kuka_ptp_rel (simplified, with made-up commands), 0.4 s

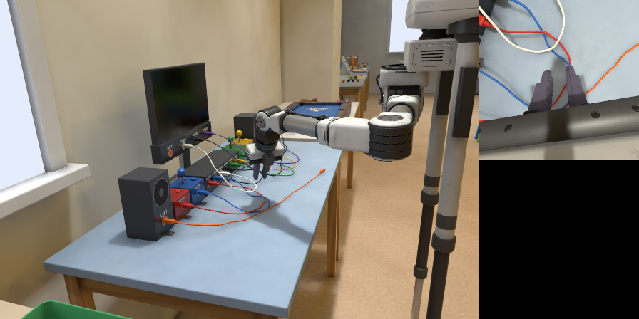R joints -89 86 91 123 -93 -67 18, 660 112 93, 28 -32 -90, -77 -64 -1, 20. Torso joints 594. Base. Camera 308 1210 500, 34 -89 -29, -94 -34 -6

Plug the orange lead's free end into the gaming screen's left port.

PTP_REL {A1 4.25, A2 -1.38, A3 0.05, A4 8.66, A5 0.27, A6 -1.57, A7 1.44}
